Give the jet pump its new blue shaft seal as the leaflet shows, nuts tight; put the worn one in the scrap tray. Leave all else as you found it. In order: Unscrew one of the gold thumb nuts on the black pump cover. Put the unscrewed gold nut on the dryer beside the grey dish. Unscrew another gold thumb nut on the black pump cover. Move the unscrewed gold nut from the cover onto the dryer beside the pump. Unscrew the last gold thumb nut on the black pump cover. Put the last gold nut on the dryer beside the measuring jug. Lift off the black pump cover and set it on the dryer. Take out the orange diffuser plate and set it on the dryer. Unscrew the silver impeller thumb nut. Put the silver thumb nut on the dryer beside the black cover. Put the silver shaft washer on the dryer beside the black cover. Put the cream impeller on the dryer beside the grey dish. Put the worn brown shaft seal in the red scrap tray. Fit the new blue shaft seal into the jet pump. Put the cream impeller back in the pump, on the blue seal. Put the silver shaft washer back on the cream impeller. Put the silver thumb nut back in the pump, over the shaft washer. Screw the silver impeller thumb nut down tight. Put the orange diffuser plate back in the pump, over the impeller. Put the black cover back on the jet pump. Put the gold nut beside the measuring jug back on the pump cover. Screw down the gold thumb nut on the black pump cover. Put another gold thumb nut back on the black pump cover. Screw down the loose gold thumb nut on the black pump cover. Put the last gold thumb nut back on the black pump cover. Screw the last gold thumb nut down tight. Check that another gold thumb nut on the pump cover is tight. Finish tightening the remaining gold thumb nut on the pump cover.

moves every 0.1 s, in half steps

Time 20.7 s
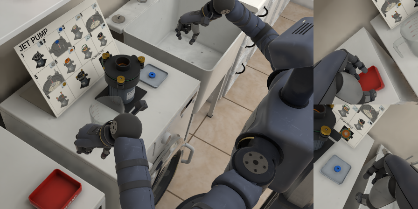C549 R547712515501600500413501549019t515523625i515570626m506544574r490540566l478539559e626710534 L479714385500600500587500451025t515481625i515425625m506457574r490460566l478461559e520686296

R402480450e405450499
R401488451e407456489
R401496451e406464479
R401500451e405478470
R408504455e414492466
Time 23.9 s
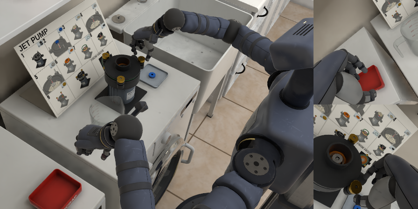C549 R510723500500600500413500549022t515520625i515570625m506544574r490540566l478539559e596706526 L479714384500600500587500451025t515481625i515425625m506457574r490460566l478461559e520686296

R535500464t498504499
R495498457t501500500
R477498453
R473500451t502499501
R454500481i502488500e464490482 L499500496
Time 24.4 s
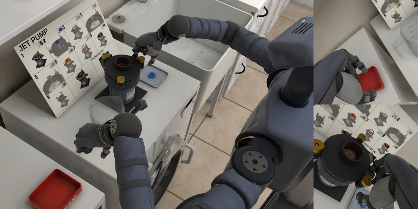C549 R512723493500600500413500550024t514523624i513580626m506544574r490540566l478539559e592707524 L479714385500600500587500451025t515481625i515425625m506457574r490460566l478461559e520686296

R439498520i502489499
R468498542i501497500
R505500543i500501500
R522500546
R527500546t492501499
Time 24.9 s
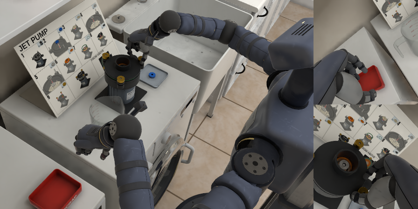C549 R505723498500600499413501548024t525518625i515570625m506544574r490540566l478539559e591706524 L479714384500600500587500451025t515481625i515425625m506457574r490460566l478461559e520686296

R548502521t489505499
R563502487t489510498
R535502464t497504499
R495498457t501501500
R477498453
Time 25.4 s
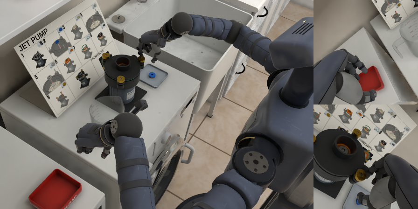C549 R514723496500600500413500550021t513523624i514576626m506544574r490540566l478539559e596707526 L479714385500600500587500451025t515481625i515425625m506457574r490460566l478461559e520686296

R473500451e462494481
R454500481i503488499e462486481
R439498520i502489499
R467498540i500498500
R505502543i499501500
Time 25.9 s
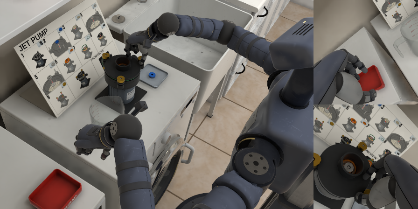C549 R503723494501600500413501549018t515523624i516569625m506544574r490540566l478539559e588705523 L479714384500600500587500451025t515481625i515425625m506457574r490460566l478461559e520686296

R522500546t499500500
R527500546t493502500
R548502521t489506499
R563502487t490511498
R535502464t497504499 L500500503
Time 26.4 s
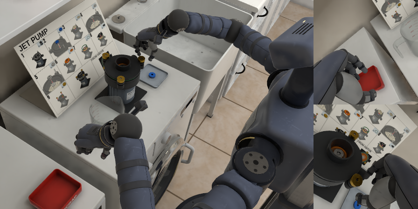C549 R512723500500600500413500549021t514522624i515570625m506544574r490540566l478539559e598707527 L479714384500600500587500451025t515481625i515425625m506457574r490460566l478461559e520686296

R495498457t501500500
R477498453
R473498451
R454500481i503489499
R439498520i502489499
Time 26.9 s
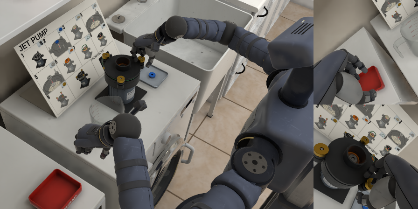C549 R508723491501600500413501549020t514523624i515572625m506544574r490540566l478539559e590707523 L479714384500600500587500451025t515481625i515425625m506457574r490460566l478461559e520686296

R467498540i500498500e496486501
R506500544
R524500546i499502500
R527500546
R548502521t489506500
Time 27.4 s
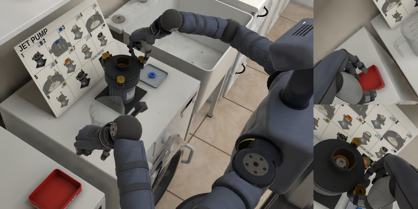C549 R506723498500600500413501549027t524515625i515570625m506544574r490540566l478539559e593705525 L479714383500600500587500451025t515481625i515425625m506457574r490460566l478461559e520686296

R563504487t490511499
R535502464t497504499
R495498457t501500500
R477498453
R473498451i502494500
